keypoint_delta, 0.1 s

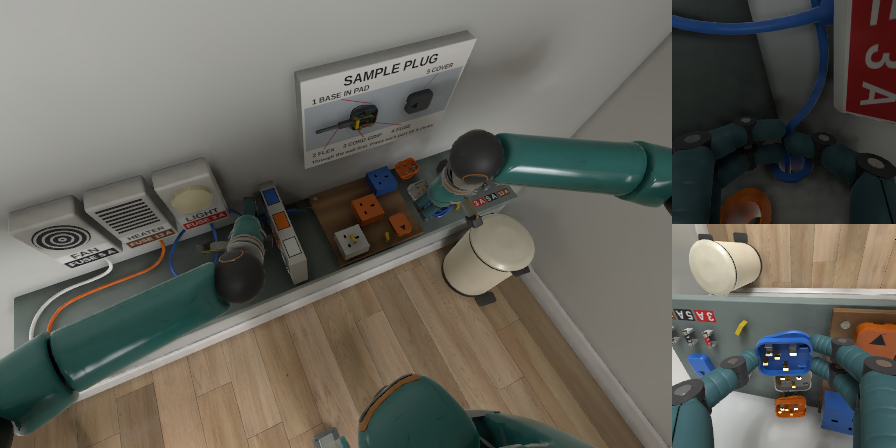R 249 572 367, 15 95 27, -88 25 -40, 42, tips 0 -30 145, 12 30 146, -12 29 147. L -139 591 328, -11 65 75, -3 -76 65, 0, tips 0 9 130, 12 -7 130, -12 -7 131. Base. Camera 633, 4 88 48, 100 -5 0

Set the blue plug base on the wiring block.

R484492515479507491504496503t500526491i500478494m500478494 L500500500500496503500503497t500494496i500504498m500505497
